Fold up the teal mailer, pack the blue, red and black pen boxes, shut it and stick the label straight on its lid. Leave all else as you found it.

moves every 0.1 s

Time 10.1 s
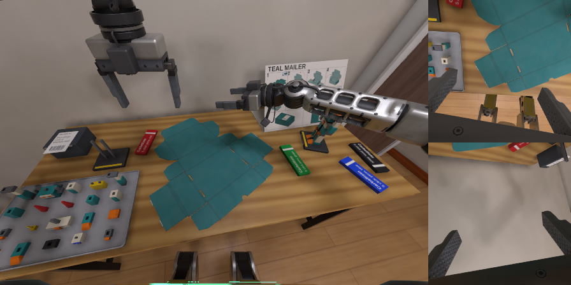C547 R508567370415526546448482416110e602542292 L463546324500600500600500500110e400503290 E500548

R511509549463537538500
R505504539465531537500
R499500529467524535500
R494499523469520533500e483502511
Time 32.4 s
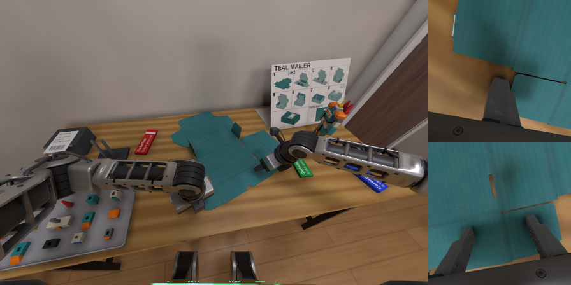C547 R548623333482594531587500550070e613555274 L483624295495600507587501550000e413569291 E500548

L508501505
L507500505
L504498504
L504492504
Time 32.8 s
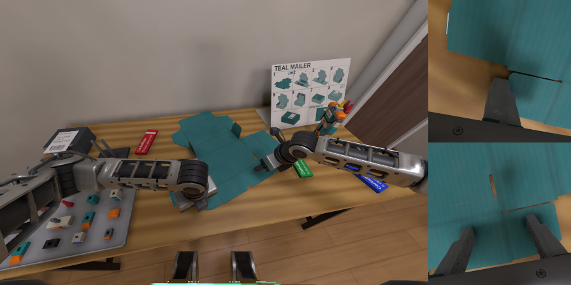C547 R548623333483594531587500550070e613555274 L484624295494600507587501550000e415570292 E500548

L505485504
L508481505
L507484505
L499502500
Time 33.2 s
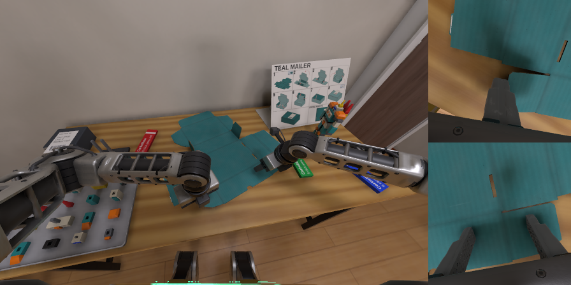C547 R548623333483594531587500550070e613555274 L486618296494600507587502550000e417568294 E500548

L491520496
L495519498
L503507502
L507494504
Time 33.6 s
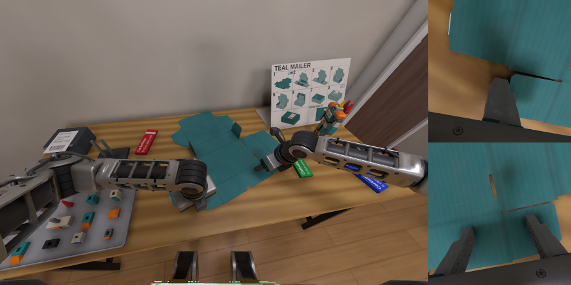C547 R548623333483594531587500550070e613555274 L484624295495600507587501550000e415570291 E500548

L507486505e506493508
L511480507e509490511
L515478509
R499510499 L519480512
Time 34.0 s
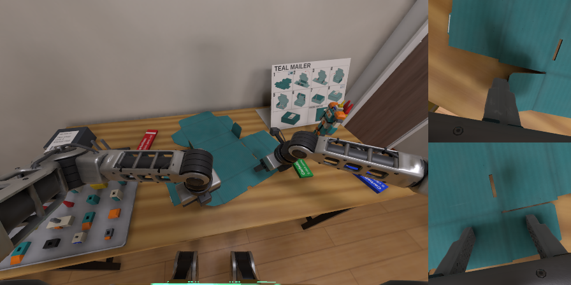C547 R549623333483594531587500550070e614555274 L488616297494600507587502550000e419567295 E500548

L523484514
L526490516
L525496515
L523501514
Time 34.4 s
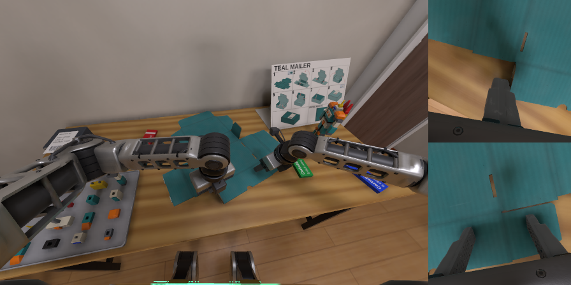C547 R548623333483594531587500550070e613555274 L496611302495600507587501550000e429565299 E500548

L522508513
L519515512
L516521510
L511525507
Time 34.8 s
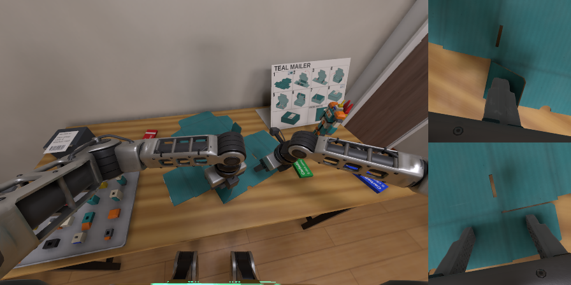C547 R548623333483594531587500550070e613555274 L506616308495600507587501550000e437567300 E500548

R500508499 L506526504
R503496501 L503519502
R508484504499500500460 L501511501
R519483511500500500460 L500509500e499500500
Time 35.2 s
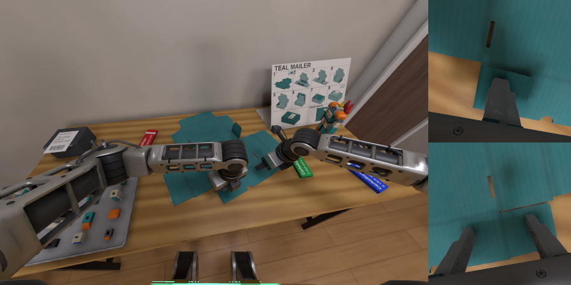C547 R549622333483594530587500550070e614553273 L508623309495600507587501550000e439569298 E500548

R528493515500500500460
R532499518500500500465
R532501517
R528501515
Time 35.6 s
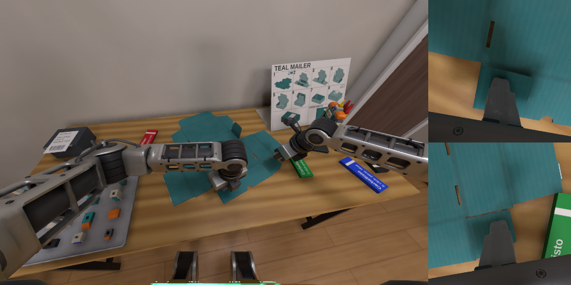C547 R561618340483594530587500550000e617550270 L508623309495600507587500550000e438568299 E500548

R521500511
R511500507
R504501503
hold
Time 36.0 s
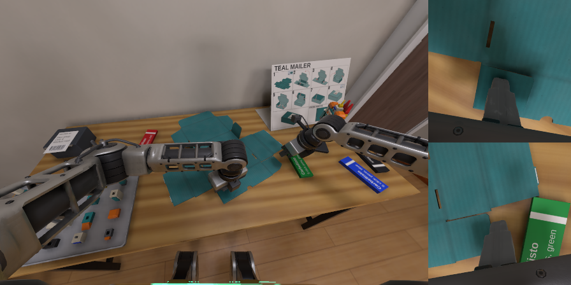C547 R569618344483594530587500550000e618549270 L507623309495600507587500550000e438568299 E500548

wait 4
R501502501
hold
R500501500
hold
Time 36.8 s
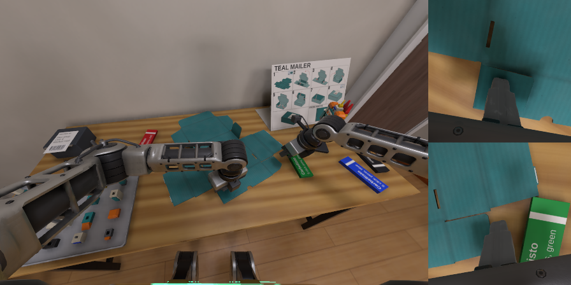C547 R569618344483594530587500550000e618549270 L507623309495600507587500550000e438568299 E500548

R500502501
R500510501
R500517501e497503504
R501515500
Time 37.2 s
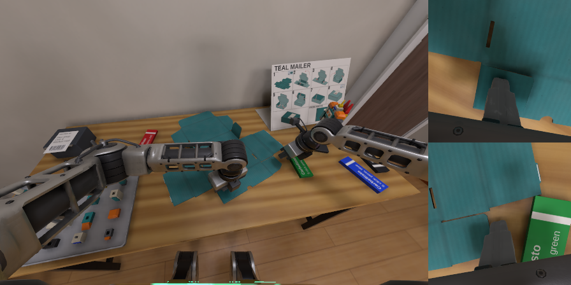C547 R569622344483594530587500550000e617550270 L507623309495600507587500550000e438568299 E500548

R500509500
R495504498
R492501496
R494501497
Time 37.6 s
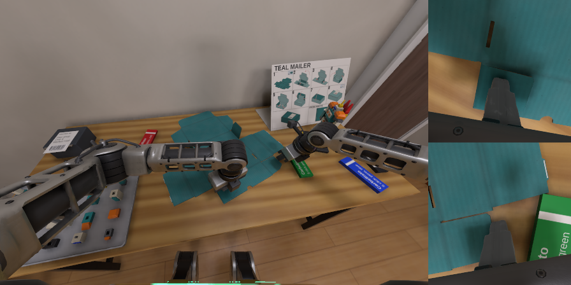C547 R567624343483594530587499550000e617551271 L508623309495600507587500550000e438568299 E500548

R497499498
R496493498
R495486497
R493483496
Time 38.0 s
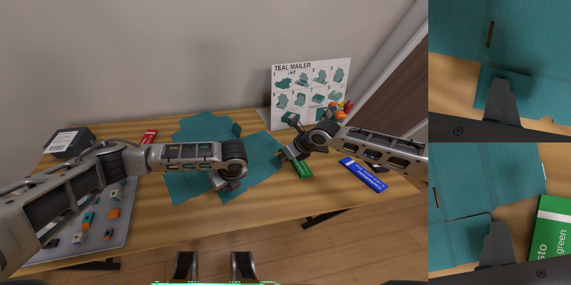C547 R567621343484594531587499549000e617549270 L507623309495600507587501550000e438568299 E500548

R493486496
R501505501
R509522505
R505520503
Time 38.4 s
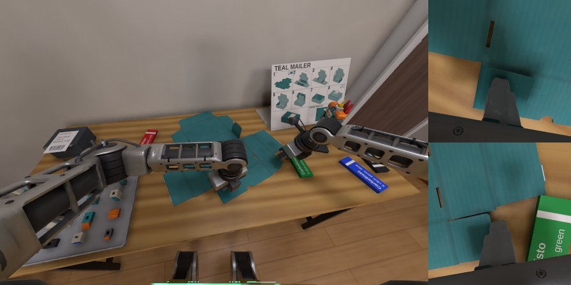C547 R568621343483594530587500550000e617550270 L508623309495600507587500550000e438568299 E500548

R497507499
R493495497
R493487497
R490482495
